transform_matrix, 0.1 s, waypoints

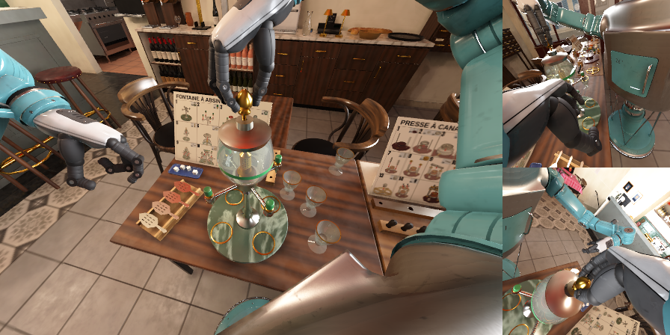R 392 -145 444, 0 0 -100, 18 98 0, 20, tips 14 27 125, 24 63 125, 6 63 125. L 420 105 327, -46 13 -88, 26 97 1, 34, tips 15 -13 111, 16 -81 111, 6 -43 74. Base. Camera 149 -36 573, 60 -30 -74, -45 -89 0
right matrix: -0.984 0.178 0.001 0.392 0.178 0.984 0.001 -0.145 -0.001 0.001 -1.000 0.444; gripper: 0.020; thumb: 0.014 0.027 0.125; index: 0.024 0.063 0.125; middle: 0.006 0.063 0.125
left matrix: -0.850 0.256 -0.460 0.420 0.222 0.967 0.127 0.105 0.478 0.006 -0.879 0.327; gripper: 0.034; thumb: 0.015 -0.013 0.111; index: 0.016 -0.081 0.111; middle: 0.006 -0.043 0.074
base: 0.000 0.000 0.000

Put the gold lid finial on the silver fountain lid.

right matrix: -0.982 0.186 -0.003 0.391 0.186 0.982 -0.007 -0.145 0.002 -0.008 -1.000 0.438; gripper: 0.006; thumb: 0.014 0.041 0.121; index: 0.023 0.057 0.124; middle: 0.006 0.056 0.123
left matrix: -0.851 0.255 -0.460 0.420 0.225 0.967 0.119 0.105 0.475 -0.002 -0.880 0.328; index: 0.016 -0.081 0.112
base: 0.000 0.001 0.000
